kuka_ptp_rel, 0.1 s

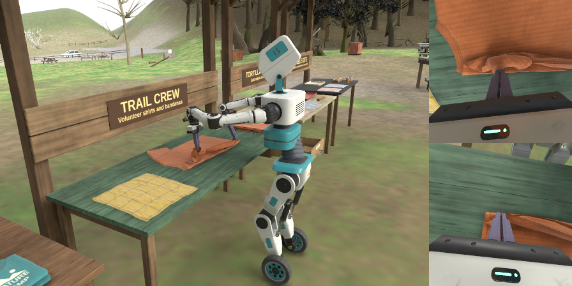R joints 82 23 -96 49 102 -101 28, 501 -229 850, -43 1 -90, 2 100 0, 3. L joints 81 31 -79 65 84 -97 34, 557 229 899, -10 0 -99, -1 -100 1, 4. Torso joints 363. Base. Camera -664 2060 1654, 48 -82 -31, -86 -50 -2

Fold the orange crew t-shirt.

R: PTP_REL {A1 -0.31, A2 -1.23, A3 -0.06, A4 -2.51, A5 -0.18, A6 -0.18, A7 -1.27}
R: GRIP(1.1)
L: PTP_REL {A1 -0.41, A2 -1.59, A3 -0.18, A4 -3.40, A5 -0.54, A6 0.89, A7 -1.81}
L: GRIP(0.0)
